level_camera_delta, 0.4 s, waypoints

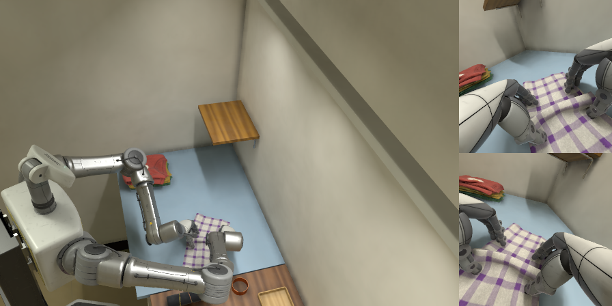R 70 1615 1149, -28 96 7, 21 -1 98, 58, tips 13 21 137, 24 89 138, 6 100 136, -11 104 131. L -37 1616 1163, 30 95 -2, -10 1 -100, 64, tips 13 -19 136, 24 -95 138, 7 -104 135, -11 -106 131. Base. Camera 2435, 5 68 73, 100 -7 0

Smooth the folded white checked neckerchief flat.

R501506501501500500461t501518494i500484496m501480499r500493500 L500505502501500500466t500484494i500514497m500517498r500508501 B500500500
